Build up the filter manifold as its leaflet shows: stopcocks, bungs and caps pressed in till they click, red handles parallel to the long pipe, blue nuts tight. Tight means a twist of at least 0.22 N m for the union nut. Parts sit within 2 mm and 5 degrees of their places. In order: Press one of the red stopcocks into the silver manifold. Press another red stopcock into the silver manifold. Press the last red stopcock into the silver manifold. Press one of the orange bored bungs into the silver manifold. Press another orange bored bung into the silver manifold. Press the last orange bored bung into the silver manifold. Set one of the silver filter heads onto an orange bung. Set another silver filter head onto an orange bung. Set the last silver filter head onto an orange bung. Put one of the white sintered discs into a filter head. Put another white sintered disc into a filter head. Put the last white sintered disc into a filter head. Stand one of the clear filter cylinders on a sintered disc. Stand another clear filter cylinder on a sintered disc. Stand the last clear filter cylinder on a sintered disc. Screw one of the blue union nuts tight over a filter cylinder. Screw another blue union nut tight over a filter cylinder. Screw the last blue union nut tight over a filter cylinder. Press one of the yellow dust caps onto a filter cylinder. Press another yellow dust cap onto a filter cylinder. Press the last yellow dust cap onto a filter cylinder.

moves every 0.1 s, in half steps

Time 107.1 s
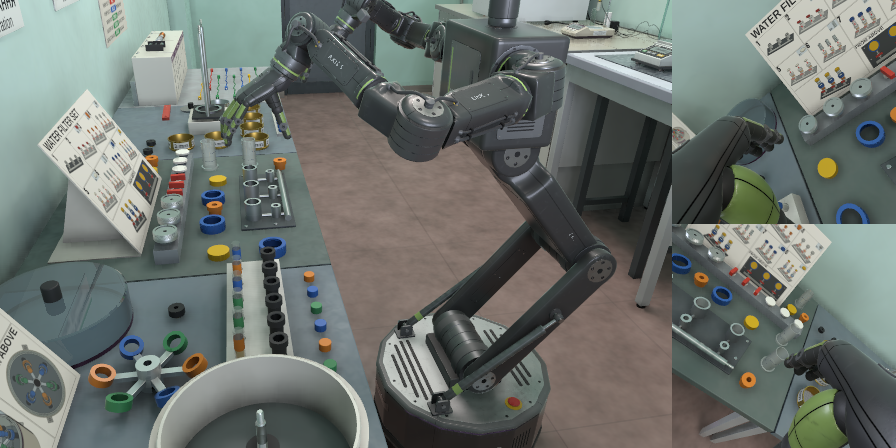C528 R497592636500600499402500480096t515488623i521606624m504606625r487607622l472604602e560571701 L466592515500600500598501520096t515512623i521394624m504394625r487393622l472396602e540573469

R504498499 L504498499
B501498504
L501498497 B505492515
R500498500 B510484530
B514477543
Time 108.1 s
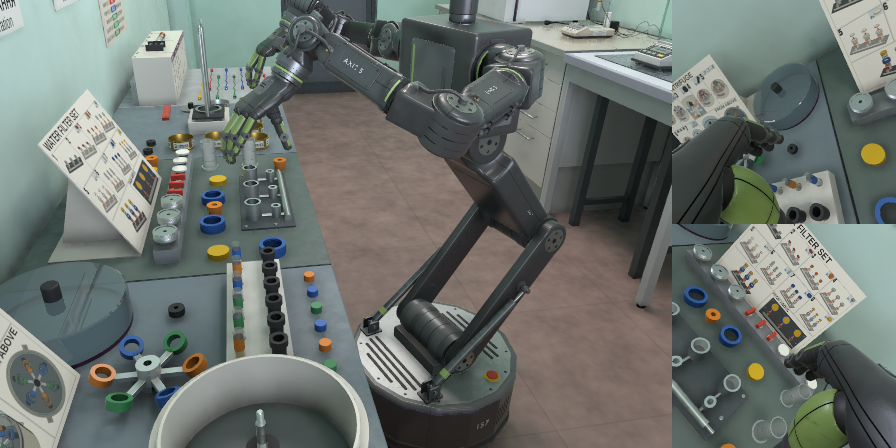C528 R461592618501600500413500450096t515488623i521606624m504606625r487607622l472604602e506570700 L469592493500600500587500550096t515512623i521394624m504394625r487393622l472396602e553573472

B522466566
B519470558
B516476548
B512482536
B507489521
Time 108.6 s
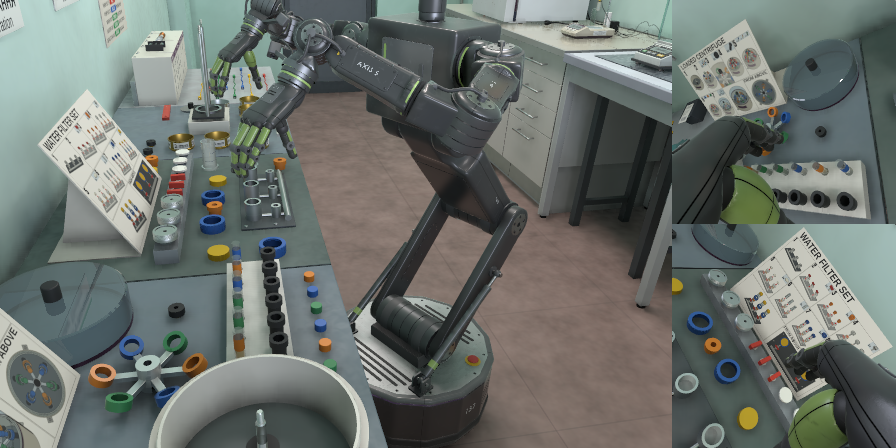C528 R443592602501600500424501435096t515488623i521606624m504606625r487607622l472604602e469570691 L474592481500600500576500565096t515512623i521394624m504394625r487393622l472396602e562573476

hold
hold
B500500500
hold
Ri501500500r500487501l500497502
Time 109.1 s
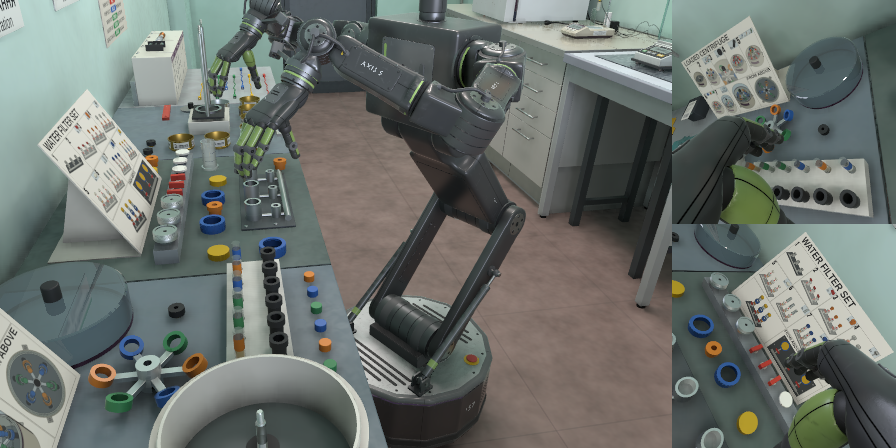C528 R443591602501600500424500435096t515488623i521606624m504606625r487607622l472604602e466571689 L475592481500600500576501565096t515512623i521394624m504394625r487393622l472396602e562573476

Ri502500500m501500500r500460494l502476507
Rm502500500r502439468l506444494
Ri502500500m502500500r503449451l507439465
Rr502475453l504461454
Rr501495474l502490464
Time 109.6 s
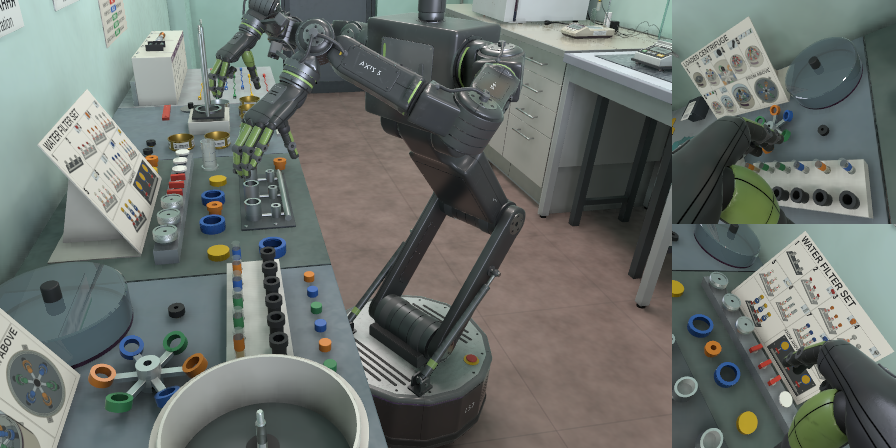C528 R443592602501600500424500435096t515488623i524605624m506606625r490540572l478537569e466571689 L475592481500600500576500565096t515512623i521394624m504394625r487393622l472396602e562573476

Rr500500490l500501488
Rt500502501i500497501m500498500l501501495
R490512497500490500500t500512501i500485501m500488500
R471530491500476500500
R452550483500462500500t500513501i500489500m500488500
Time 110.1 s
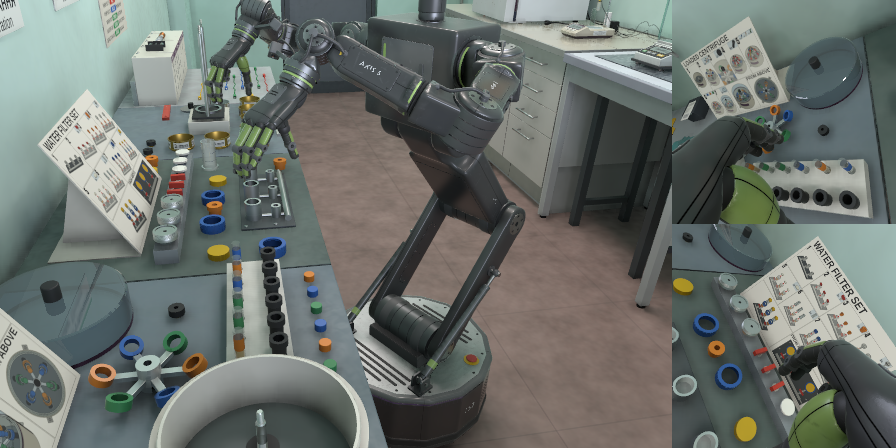C528 R438597600501600500433501426080t515499624i524591626m506595625r490540566l479539560e466576688 L474592481500600500576500565096t515512623i521394624m504394625r487393622l472396602e562573477

R438564479500452500500t500512500i500490500m500488500
R429572478500446500500t500513500i500489500m500488500
R426572477499444503500t500511500i500489500m500488500
R426572475499444503500t500511500i500489500m500488500
R428574476499444503500t500510500i500489500m500488500
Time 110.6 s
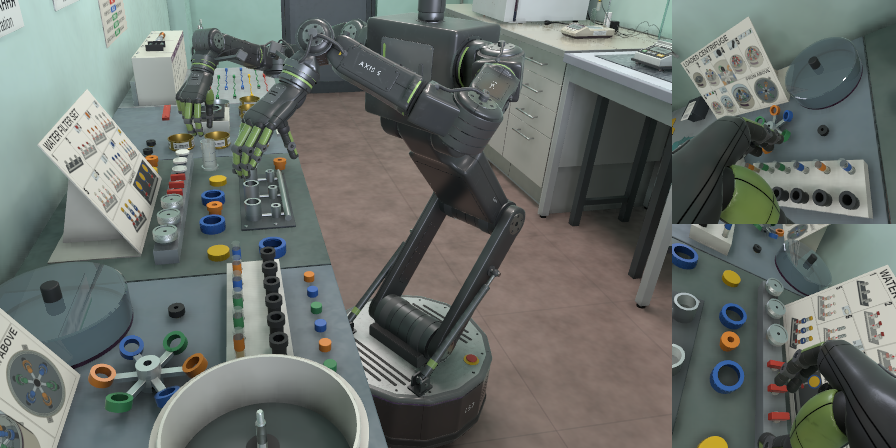C528 R417617594501600500479500402045t515516625i524575626m506577625r490540566l479539560e461590679 L474592481500600499576500565096t515512623i521394624m504394625r487393622l472396602e562573477

R428572476499444503500t500509500i500494500m500495500
R433570477499444503500t500502500i500496500m500495500
R449562480499456503500t500503500m500497500
R468548488501472502500t500503499i500496499m500497499l500500499
R486526496501486504500t500501500i500499500m500499500
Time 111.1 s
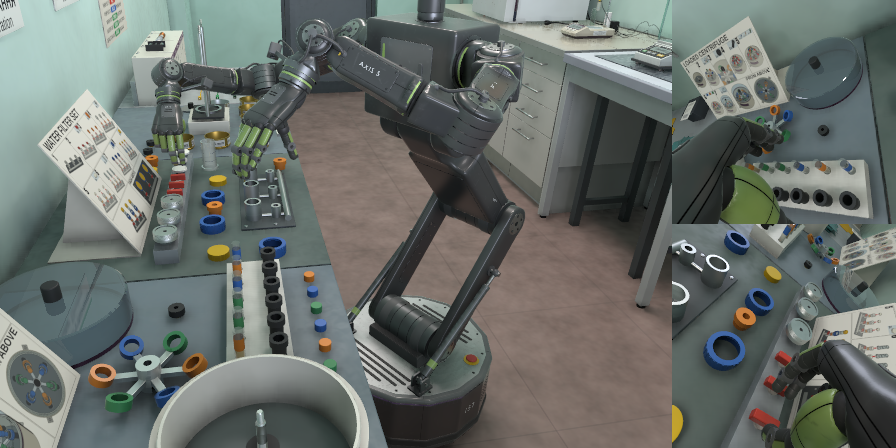C528 R403635589501600500518500402031t515523624i524568625m506570625r490540566l479539560e453600657 L474592481500600500576500565096t515512623i521394624m504394625r487393622l472396602e562573476

R498508501t500506499i500497499m500497499r500500499
Rt500500501i500501500m500500501r500501500
Rt500501500r500501500
Rm500501500
hold
Rr500499500
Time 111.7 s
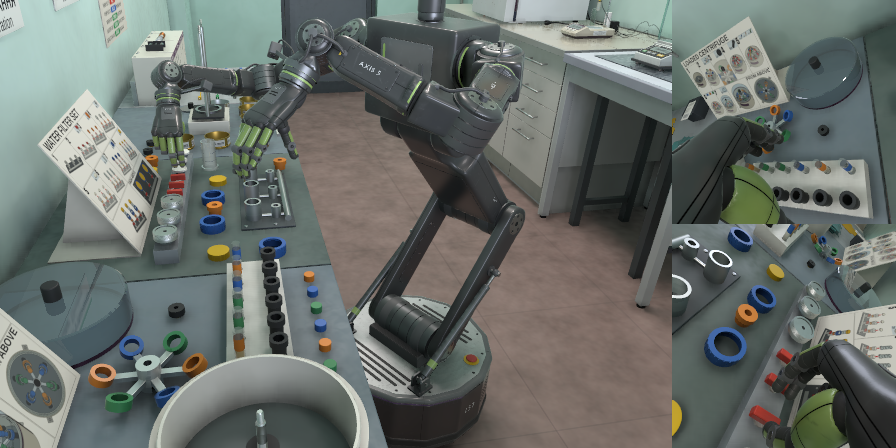C528 R403635589500600500519500402029t515525624i524569625m506569625r490541566l479539559e453600656 L474592481500600500576500565096t515512623i521394624m504394625r487393622l472396602e562573476

R504494499
hold
R503494501
hold
hold
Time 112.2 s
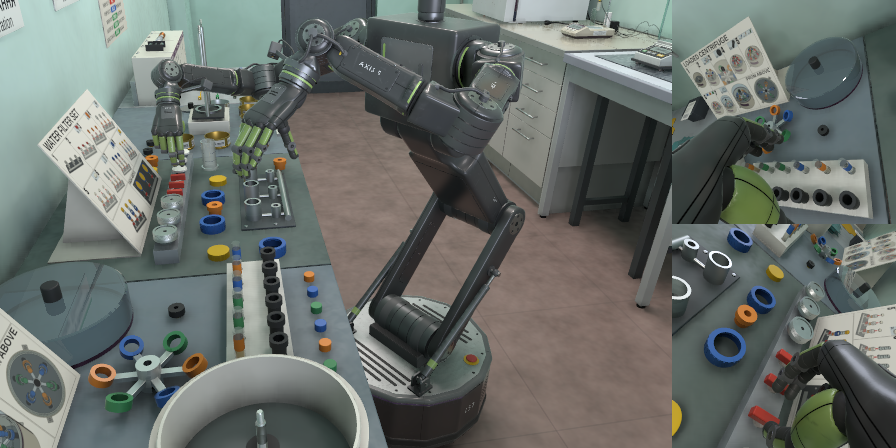C528 R403635589500600500519500402029t515525624i524569625m506569625r490540566l479539559e453600656 L474592481500600500576500565096t515512623i521394624m504394625r487393622l472396602e562573476

R493520498
R486542496
R490548497500502500500
R497542499
R500524500
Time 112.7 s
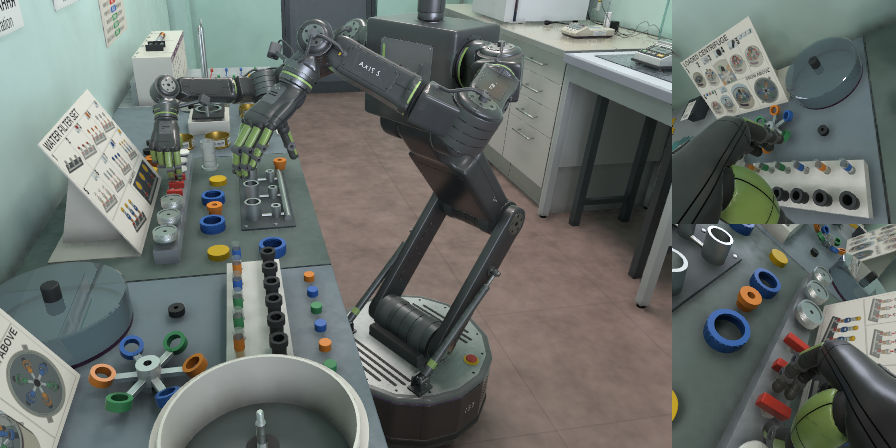C528 R400645588500600500518500402029t515525624i524569625m506569625r490540566l479539559e454603653 L474592481500600500576500565096t515512623i521394624m504394625r487393622l472396602e562573476

hold
hold
hold
R504498501t500505500i500495500m500495500
Rt500511500i500489500m500489500
Rt500511500i500489500m500489500
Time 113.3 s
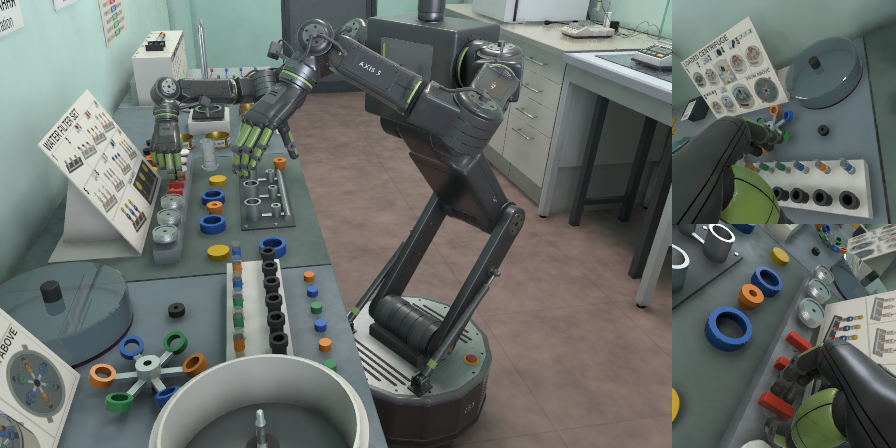C528 R400646588500600500518500402016t515531624i524562625m506562625r490540566l479539559e454603653 L474592481500600500576500565096t515512623i521394624m504394625r487393622l472396602e562573476

R502496499t500505499i499498499m500498499
Rt502520493i498491497m500492496r500501498l500501498
Rt504532484i497485493m499486492r500500497l501500497
R504492499t505538478i497478491m499480490r500500497l501501497
R504472499t506538477i496478489m499480489r500500497l501501497
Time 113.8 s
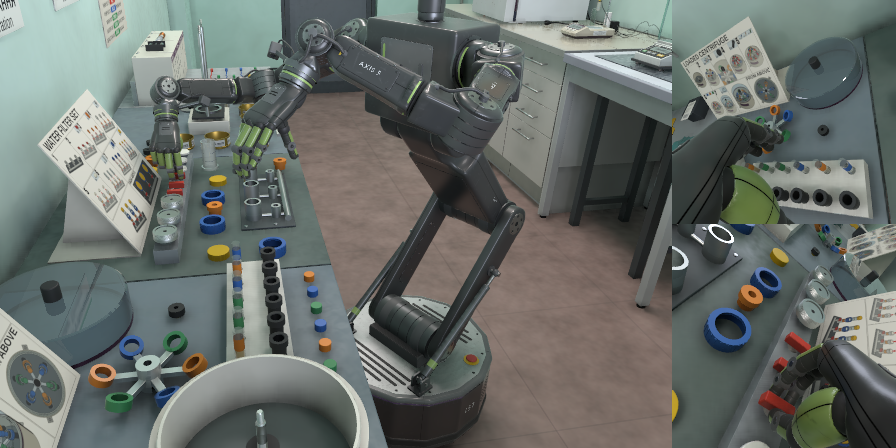C528 R400645588500600500518500402005t515538623i528557624m505560624r490540563l479539556e454603653 L474592481500600500576500565096t515512623i521394624m504394625r487393622l472396602e562573476

R508452499500496500500i494478490m500479489r500500497
R535448497500476500500t507536480i490484493m500480490r500500497l500500498
R567458492500454500500t508533483i491488495m500483492r500500497l500500498
R587472489500440500500t507528486m502486493l500500498
R599484487502432499500t506525489i496486494m503488494r500501497l500501498
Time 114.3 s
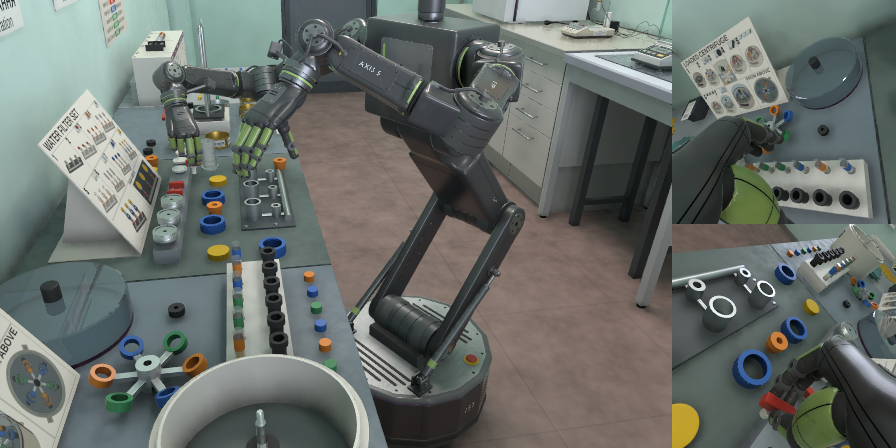C528 R415634586499600499552500415006t515538623i524559625m506559624r490540559l479540553e453601654 L474592481500600500576500565096t515512623i521394624m504394625r487393622l472396602e562573476

R603488486502430499500t505522491i497487495m500489495l500501498
R600488485499430498500t504520491i497488495m499490495e494496487
R602488484501428497500t503519493i498489496m499491496r500501499l500501499e489480491
R603486486501428497500e483472489
R601486486499430498500t503522491i498487495m500490495r499501499e482470483
